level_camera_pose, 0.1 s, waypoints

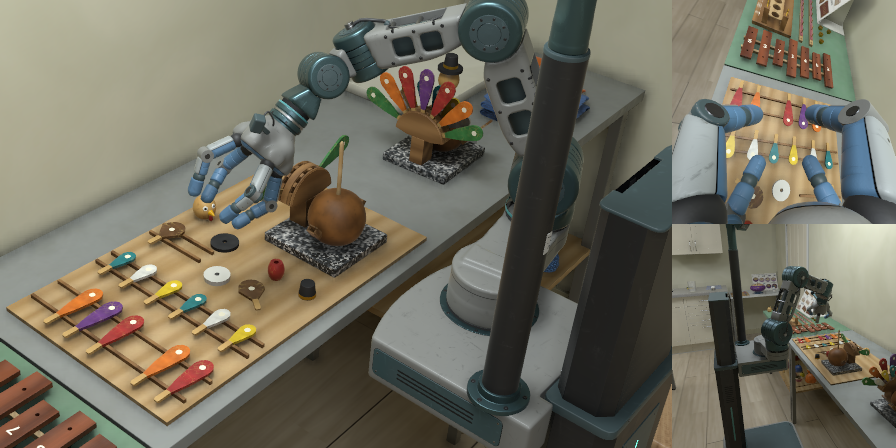R -135 872 1338, -59 68 -43, -40 21 89, 73, tips 0 -46 157, 46 0 158, 0 46 158, -46 0 158. Base. Camera 1114, 3 56 83, 100 -6 0
R466718584441568457460521589073t500500500i500500500m500500500r500500500 B500500500

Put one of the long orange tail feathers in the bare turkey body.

R461725574445570454464530589075m500501500
